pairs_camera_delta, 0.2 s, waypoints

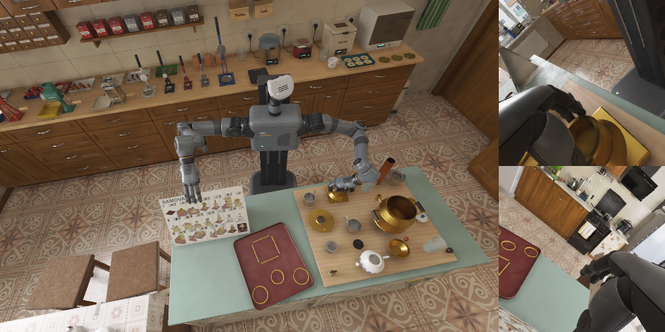R -236 111 1045, 10 73 68, 14 67 -73, 96, tips 17 -13 122, 29 106 123, 6 107 125, -18 107 121. L 514 132 1313, 8 60 80, 98 8 -16, 74, tips 17 -2 123, 28 -92 125, 6 -92 125, -13 -40 67. Base. Camera 1238, -8 -60 -80

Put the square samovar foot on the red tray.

R: position x=+0 y=+0 z=-1 thumb thumb_x=+0 thumb_y=+0 thumb_z=+0 index index_x=+0 index_y=+0 index_z=+0 middle middle_x=+0 middle_y=+0 middle_z=+0 ring ring_x=+0 ring_y=+0 ring_z=+0 | L: position x=+0 y=+0 z=+0 rotation rx=-0.4 ry=-0.2 rz=-0.9 grip=-11 thumb thumb_x=+0 thumb_y=-5 thumb_z=+0 index index_x=+0 index_y=+8 index_z=+0 middle middle_x=+0 middle_y=+3 middle_z=+0 ring ring_x=+0 ring_y=+0 ring_z=+0
